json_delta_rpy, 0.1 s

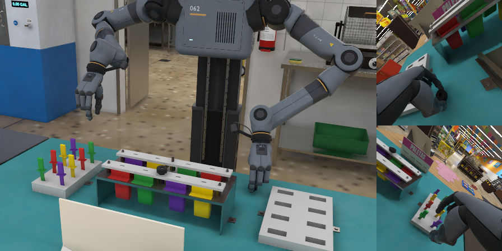R 407 -343 189, 0 1 -100, 100 -10 0, 27, tips 16 16 124, 26 76 125, 6 43 74, -13 40 66. L 422 219 19, 0 0 -100, -98 -18 0, 12, tips 16 -27 123, 25 -66 125, 6 -44 72, -13 -40 64. Base. Camera 1538 260 622, -91 -22 -35, -25 97 4

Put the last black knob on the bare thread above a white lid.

{"left": {"position": {"x": -0.4, "y": -0.9, "z": 9.0}, "grip": 0.00}}
